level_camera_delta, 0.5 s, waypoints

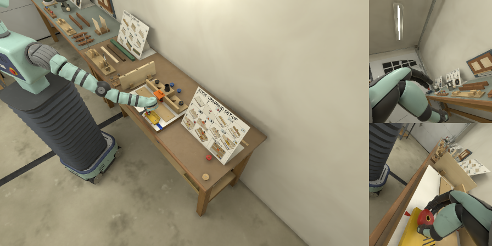R -257 1117 948, 0 100 1, -43 -1 90, 28, tips 14 19 104, 21 59 105, 5 60 105. L -1365 930 1527, 23 61 76, 27 71 -65, 60, tips 12 -3 104, 18 -76 105, 4 -76 105. Base. Camera 1182, 0 80 61, 100 0 0

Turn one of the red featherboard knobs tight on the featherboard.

R500501500500500500506t500496499i500504500m501503499 L501500500500500500501t500500500i500500500m500499500 B500500500
